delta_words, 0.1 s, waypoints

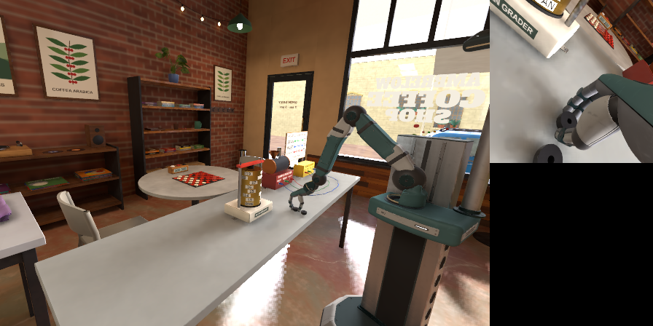R 319 533 1182, 0 100 0, -72 0 69, 25, tips 15 26 124, 22 66 126, 4 67 125. Base. Camera 550, 1 22 97, 100 -4 0

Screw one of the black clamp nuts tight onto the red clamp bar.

R up 110 tipaway 0 close 15t501511498i499491498m500497499 B501500501
